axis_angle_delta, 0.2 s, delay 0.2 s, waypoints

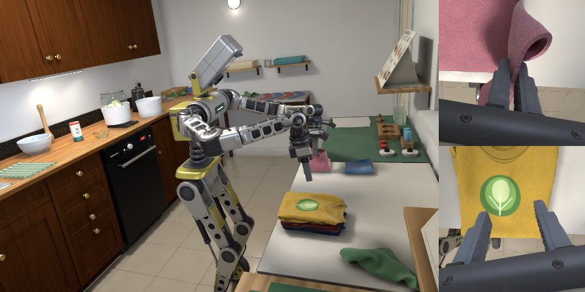R 547 -333 1002, 13 3 -99, 24 -97 0, 50. L 522 153 900, -1 -21 -98, -2 -98 21, 7. Base. Camera 702 -1428 1501, -38 87 -31, 93 35 -14

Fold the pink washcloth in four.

right position: 0.0 0.0 0.0; rotation: 0.01 -0.77 0.64 0.9
left position: 0.0 0.4 -0.4; rotation: -1.00 0.01 0.00 1.5; gripper: 0.5
base: 0.0 0.0 0.0
